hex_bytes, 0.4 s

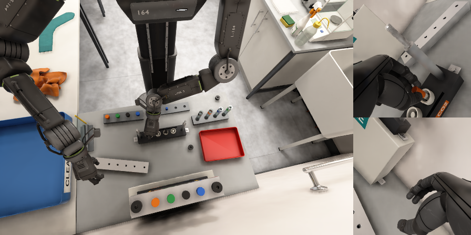R -243 637 32, 0 100 0, 36 0 -93, 36, tips 12 15 104, 20 64 106, 6 64 105, -8 34 55, -18 33 50. L -75 757 211, -1 100 -3, 15 3 99, 4, tips 13 -31 104, 20 -49 106, 5 -46 105, -8 -36 47, -18 -35 43. Base. Camera 829, 7 93 36, 100 -8 0

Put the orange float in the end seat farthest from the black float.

8008008008008008008D28008008008008008008008008008008008008008008007F88008308508467FFFFF800800800800800800800800800800800800800800800800800800
